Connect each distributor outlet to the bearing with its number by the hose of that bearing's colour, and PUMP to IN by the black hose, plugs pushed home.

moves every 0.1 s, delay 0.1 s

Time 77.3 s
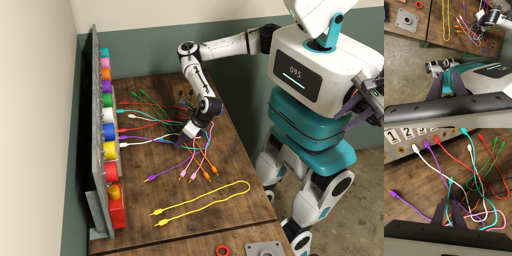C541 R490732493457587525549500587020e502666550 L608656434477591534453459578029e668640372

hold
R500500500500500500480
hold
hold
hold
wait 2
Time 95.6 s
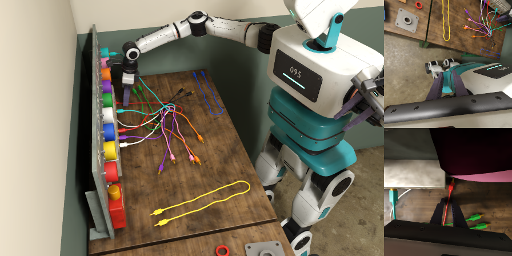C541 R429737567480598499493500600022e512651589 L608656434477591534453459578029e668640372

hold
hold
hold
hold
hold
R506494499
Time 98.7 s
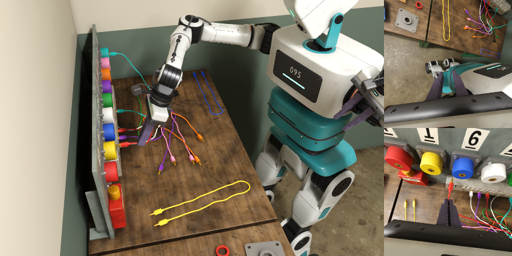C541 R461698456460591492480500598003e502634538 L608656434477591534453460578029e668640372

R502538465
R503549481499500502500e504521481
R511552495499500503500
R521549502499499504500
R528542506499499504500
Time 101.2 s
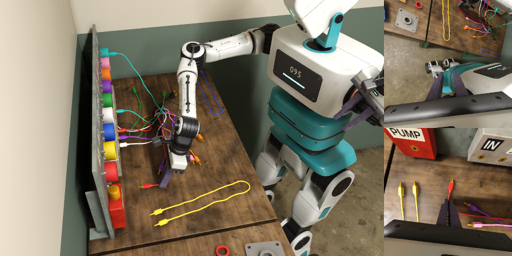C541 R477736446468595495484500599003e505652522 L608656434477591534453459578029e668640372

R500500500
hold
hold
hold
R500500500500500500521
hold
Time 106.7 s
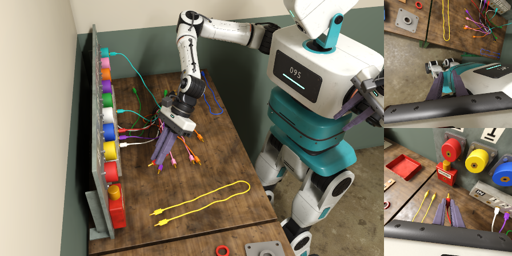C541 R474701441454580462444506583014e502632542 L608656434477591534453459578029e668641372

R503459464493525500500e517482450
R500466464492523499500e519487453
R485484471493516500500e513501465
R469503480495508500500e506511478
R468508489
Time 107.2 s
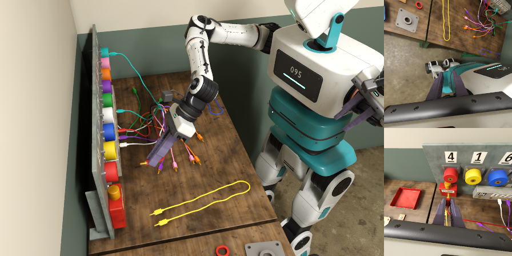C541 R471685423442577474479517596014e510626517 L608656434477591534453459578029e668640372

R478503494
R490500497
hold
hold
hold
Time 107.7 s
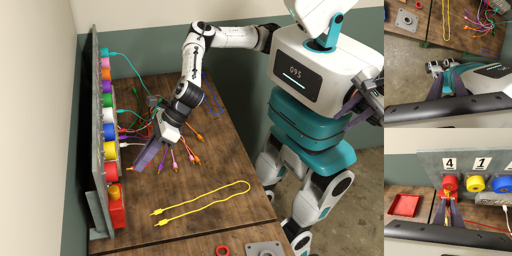C541 R463687421442577473480519596014e510630514 L608656434477591534453459578029e668640372

hold
R493501499500500498500
R486501498501501496500
R486501497
R490500497
R492499498
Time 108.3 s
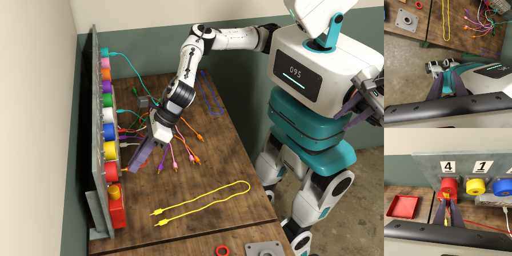C541 R458687420445579474481518597014e511631511 L608656434477591534453459578029e668640372

R492500498
R492500498
R492500498
R492500499
hold
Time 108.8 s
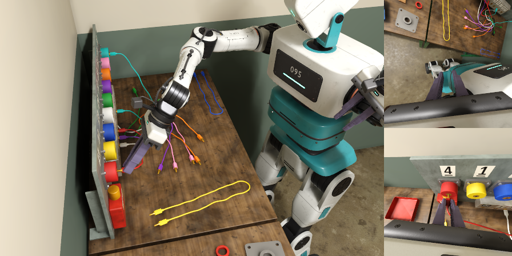C541 R455687420445580474481518597014e512633509 L608656434477591534453459578029e668640372

R493500499
hold
R492500499
R487500498
R481500496
R480499496
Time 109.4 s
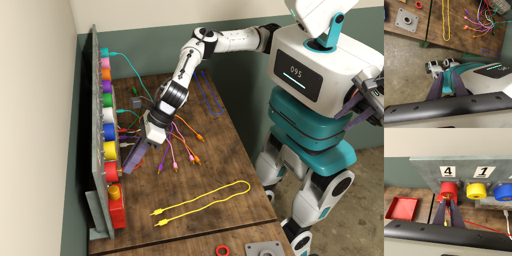C541 R454687419446580474481518597014e512634508 L608656434477591534453459578029e668640372

R476499496
R474499496
R474499496
hold
hold
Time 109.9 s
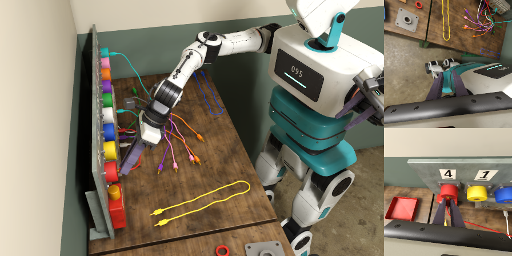C541 R453687419448582476482517597014e515635504 L609656434477591533453459578029e668640372

hold
R486499498
R494500500
R498500501
R500500501499500503514
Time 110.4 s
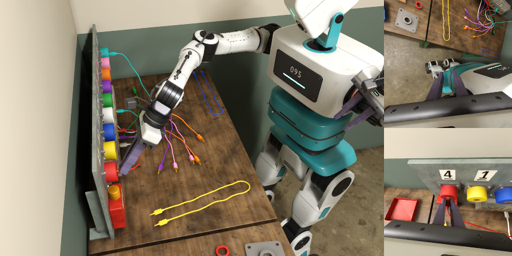C541 R452687419446580474481518596014e513634507 L608656434477591534453459578029e668640372

R500500501
hold
hold
hold
hold
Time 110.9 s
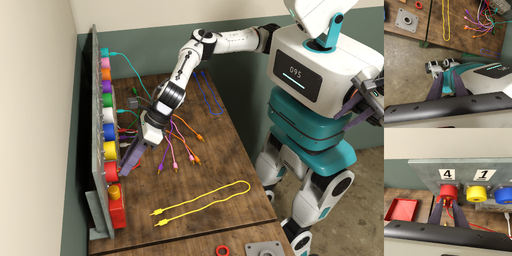C541 R453687419445579474481519596028e512634509 L608656434477591534453459578029e668640372

hold
hold
R505490503e500490504
R513481505e499483508
R527481507503498500500e499482510
R539492506506495500500e500485508
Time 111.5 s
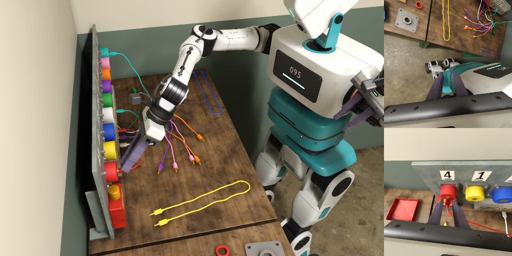C541 R455683420444579474481518596028e512630511 L608656434477591534453459578029e668640372

R538519500508492501500e501498500
R531546496510490501500e501514491
R521562493509491500500e501524487
R514564493506493501500e501528487
R510563495504495501500e502530487
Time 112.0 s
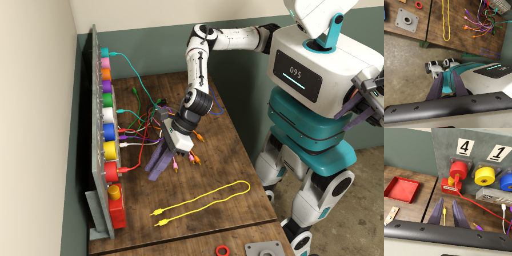C541 R472697420447582478467504594028e512632509 L608656434477591534453459578029e668640372

R508559495503497500500e504531488
R504545496501498500500e503526491
R502529499e501517496
R500513500e501506497
R500504500e501500498
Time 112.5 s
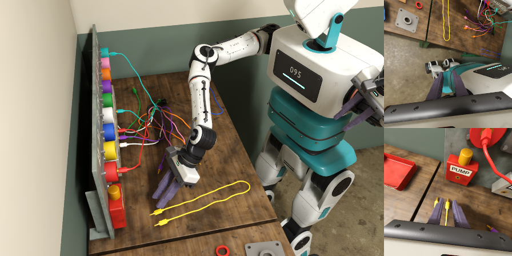C541 R476724417447582478462500592028e513646504 L608656434477591534453459578029e668640372

hold
hold
hold
R499506500500499500500
R498514500500498500500
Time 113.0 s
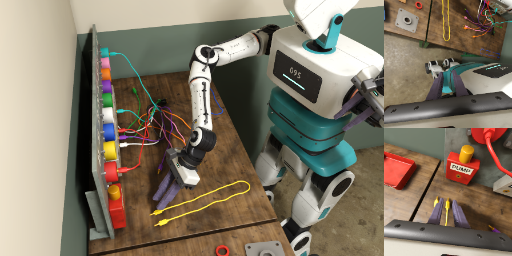C541 R476725417447582478462500592028e514646504 L608656434477591534453459578029e668641372

R498521501500498500500
R499523501500498500500
R499519500
R500512499
R500506500
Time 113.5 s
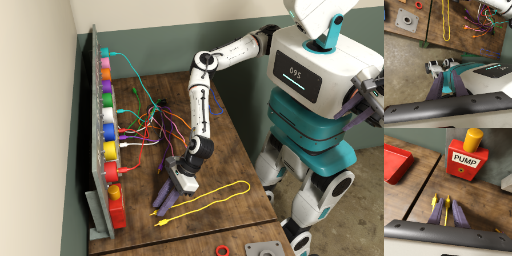C541 R475735418448582477459500591028e514652504 L608656434477591534453459578029e668641372

hold
hold
R500500500500500500472
hold
hold
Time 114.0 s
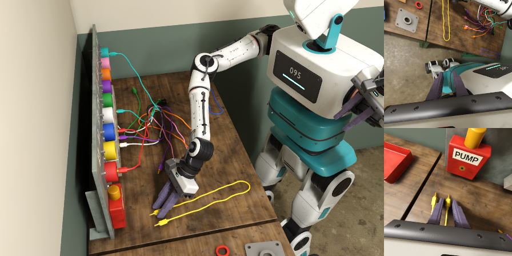C541 R475736418448582476459500591028e514653503 L608656434477591534453459578029e668641372

hold
hold
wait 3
R500489500
R500475500
R500458501e496473506
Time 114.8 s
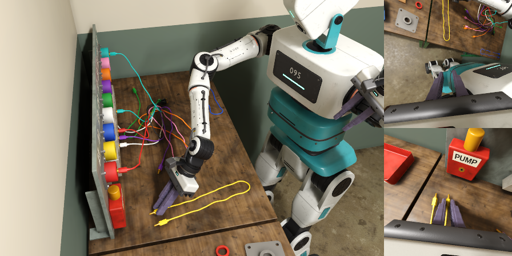C541 R475733418448582476459500591014e514653504 L608656434477591534453459578029e668641372

R501447505
R505446519500501500500
R509454536500502500500
R511463547500503499500e486466542
R513471553501504499500
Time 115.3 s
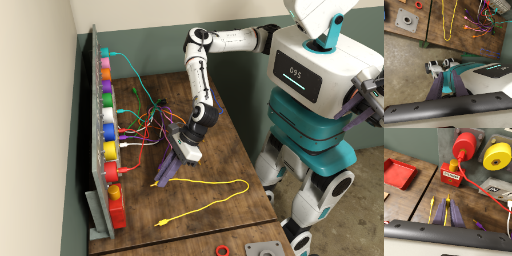C541 R478707428447581476460501592014e509636514 L608656434477591534453459578029e668641372

R515481557501504499500
R516491560501505500500
R516499561501506500500
R517506561501507499500e497494542
R518508561501507499500e499496541
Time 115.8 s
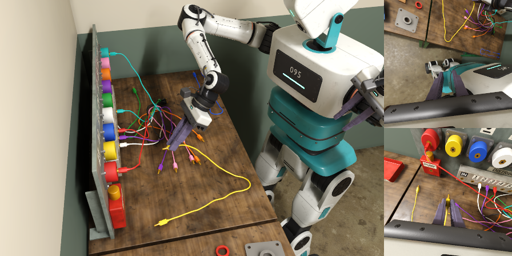C541 R486700459445582481468501595014e504626540 L608656434477591534453459578029e668641372

R517510559501508499500e500500538
R507521546501507499500
R492531530501506500500
R469530510
R451521495e498511503
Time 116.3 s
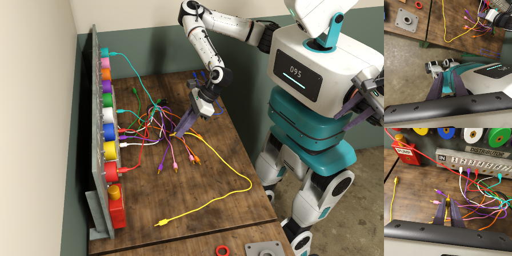C541 R486711482444582488479500598014e503631558 L608656434477591534453459578029e668640372

R442513488
R441510487500500500500
R446515488
R455520490e496514486
R468517492e498508490
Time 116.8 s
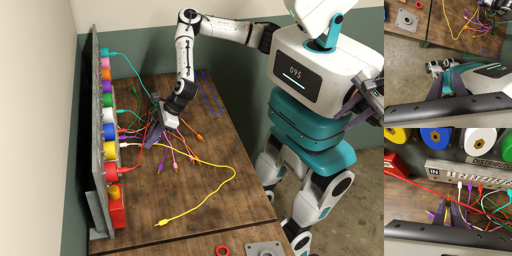C541 R459719477445583489480499598014e502635555 L608656434477591534453459578029e668641372

R480510495
R491504497
hold
hold
hold
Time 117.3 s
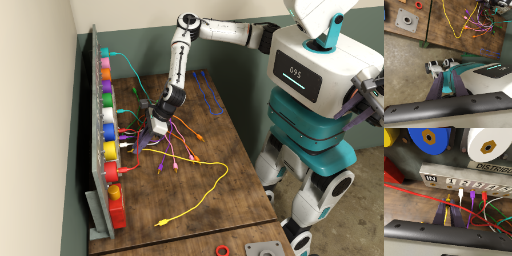C541 R451723476444582489480500598014e501638552 L608656434477591534453459578029e668641372

hold
hold
R491500498
R484500496
R485501496
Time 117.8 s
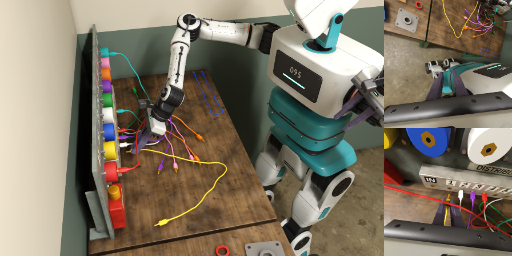C541 R448723475444582489480500598014e501639550 L608656434477591534453459578029e668641372

R490501497
R492499498
R492499498
R491500498
R492500498
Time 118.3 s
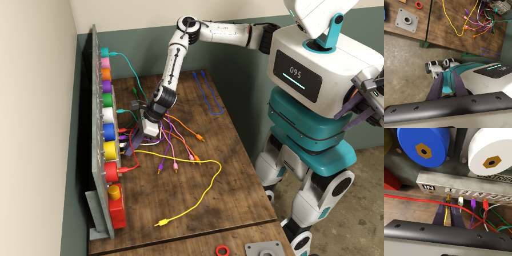C541 R444723474444582489480500598014e500640549 L608656434477591534453459578029e668641372

hold
R493500499
R494500499
hold
hold
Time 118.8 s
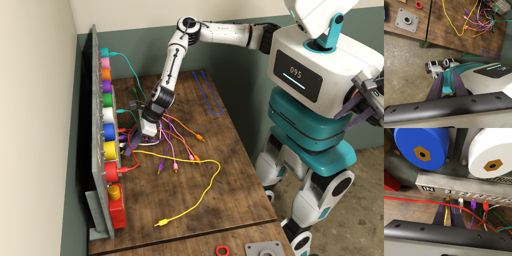C541 R443723474445583489480500598014e500640548 L608656434477591534453459578029e668641372

R490499498
R485499496
R480499496499500502500
R477499495
R476499495
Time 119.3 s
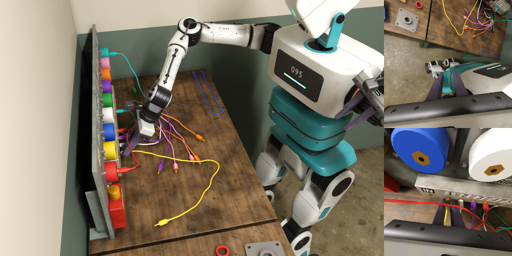C541 R441723473447584490480499598014e500641547 L609656434477591534453459578029e668641372

R478498496
hold
hold
hold
R486498497e500497500
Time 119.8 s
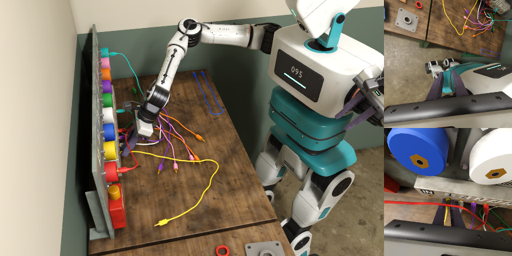C541 R441723473448585490480499598014e500642546 L609656434477591534453459578029e668641372

R494499499
R498499499
R500499500499500503514
hold
hold
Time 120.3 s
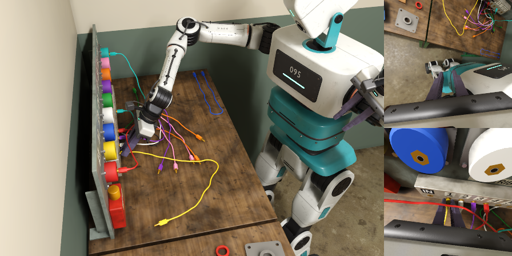C541 R441723473445583489480500598014e500640547 L608656434477591534453459578029e668640372

R501499500
hold
hold
hold
R505491501
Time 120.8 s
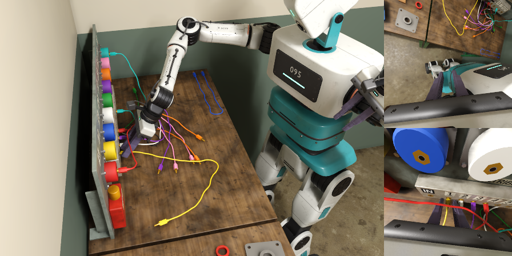C541 R441723473444582489480500598028e500640548 L608656434477591534453459578029e668640372

R514482503
R531480507
R547483510e504482518
R557489512e504484515
R560494513e503490511
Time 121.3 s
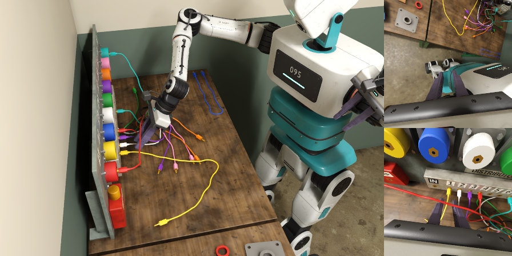C541 R457714476444582488480500598028e501634554 L608656434477591534453459578029e668641372

R560496513e502494508
R559493512e502493503
R553482508e503486499
R543473500501499500500e504481491
R522479476500497501500e502486474
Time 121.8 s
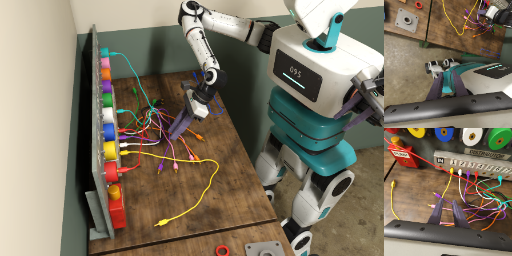C541 R489706481443581487479500598028e504627557 L608656434477591534453459578029e668640372

R501490451500495502500e500495457
R491498439500494502500e501501451
R489499438500494501500e503503454
R489497438499495500500e506505454
R489498438499495500500e508508455
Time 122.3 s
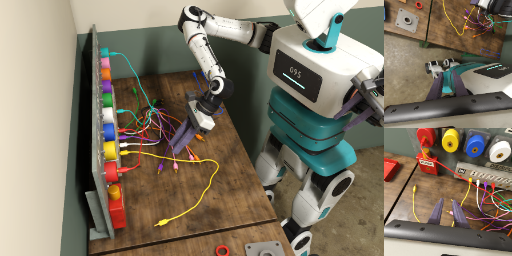C541 R487703455443580483471499596028e504626537 L608656434477591534453460578029e668640372

R490503437499494500500e511512453
R490509438500495500500
R491517441500496499500
R493525445500497499500
R495534451500497499500
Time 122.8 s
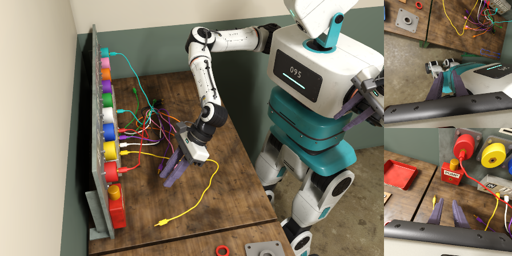C541 R481708422445581479464499593028e511634511 L608656434477591533453460578029e668640372

R496539459499497499500
R497534475e517527476
R498525489499499500500e510515488
R499513496
hold
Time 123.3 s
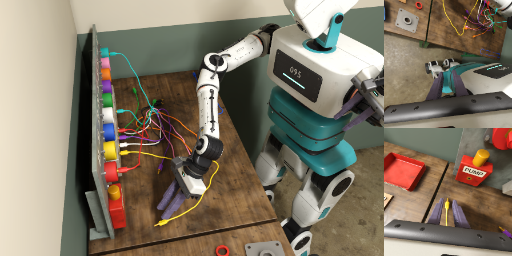C541 R480725408447582478461500592028e521649495 L608656434477591534453459578029e668640372

hold
hold
hold
R500507501500499500500
R500514501500498500500
R500521502500498500500
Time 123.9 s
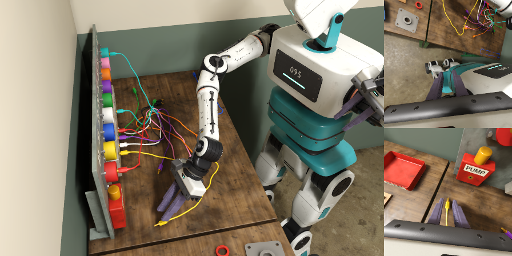C541 R480727408448582477460500592028e521650495 L608656434477591534453459578029e668640372

R499523501
R500519501500499500500
R500512500
R501506500
hold
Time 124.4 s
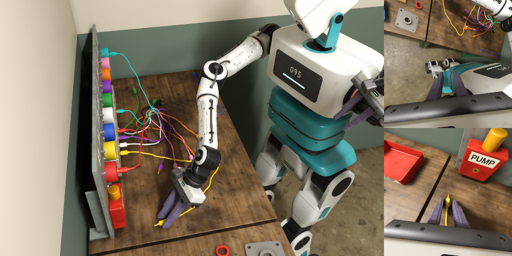C541 R480736408448582476458500591028e521656495 L608656434477591534453459578029e668640372

hold
R500500500500500500472
hold
hold
hold
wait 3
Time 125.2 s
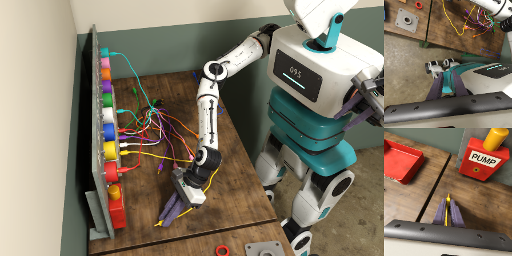C541 R480736408448582476458500591014e521656495 L608656434477591534453459578029e668640372

hold
R500489500
R500476500
R499460500e494475504
R499448503e493466507
R497444512500501500500e488464516
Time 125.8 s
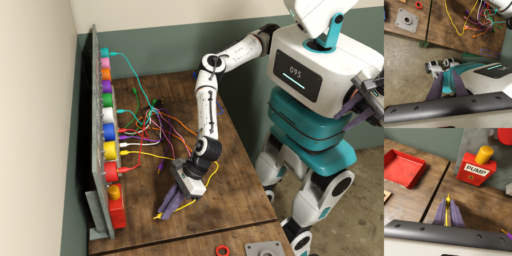C541 R480723408448582476458500591014e519650496 L608656434477591534453459578029e668640372

R495447524500502500500e484465525
R492451533501503499500e484466530
R491454538501504499500
R491457541500505500500
R490461545500507500500
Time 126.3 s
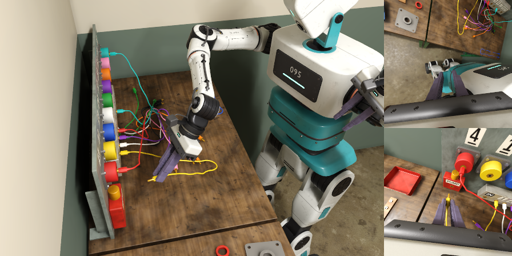C541 R477696423447582478462500593014e512631510 L608656434477591534453459578029e668640372

R488467549501511499500e493477535
R483476548501513499500e495482530
R472494530501510500500
R462510509501505500500
R466512498501502500500
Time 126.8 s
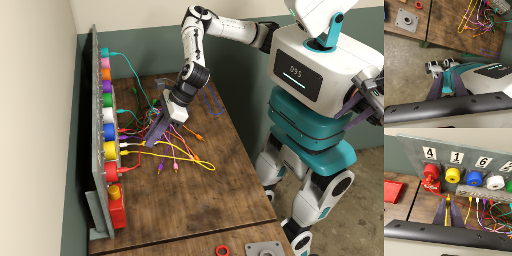C541 R466684444444582488478500598014e507622527 L608656434477591534453459578029e668640372

R478505496
R491500497
R498500499
hold
hold
hold
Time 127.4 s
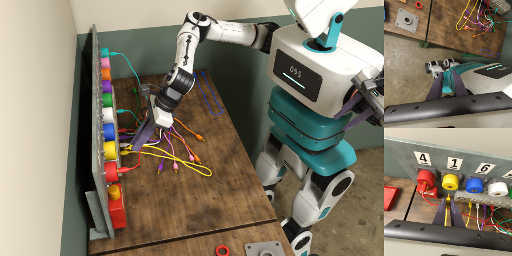C541 R458687443444582488479500598014e507626525 L608656434477591534453459578029e668640372

R493500499
R486500498500500499500
R486500497
R490500497
R492500498500500500500
